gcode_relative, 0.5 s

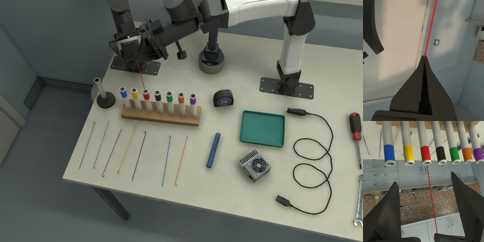R 184 -230 204, 61 36 -70, -50 86 0, 75. L 265 -176 303, 45 -84 -31, 88 48 0, 1. Camera 823 112 1031, -46 -15 -87, -22 97 -5

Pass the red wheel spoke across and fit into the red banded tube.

T2 G91 G1 X-0.6 Y1.6 Z-35.9 A-0.1 B0.0 C-0.1 S0.0
